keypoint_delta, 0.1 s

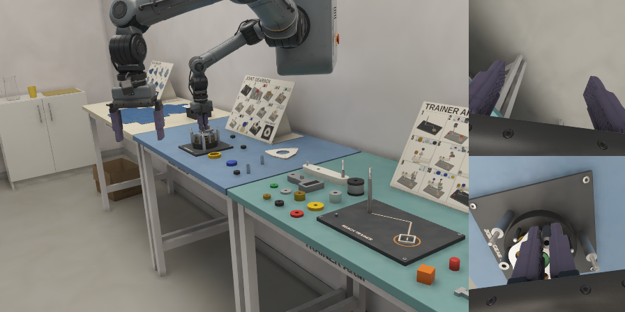R -182 514 2138, 0 100 0, 88 0 47, 13. L -253 279 1123, 0 100 0, -99 0 12, 94. Base. Camera 601, -2 30 95, 100 7 0

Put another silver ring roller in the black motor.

R500500500491500495508500505 L500500500 B500500500
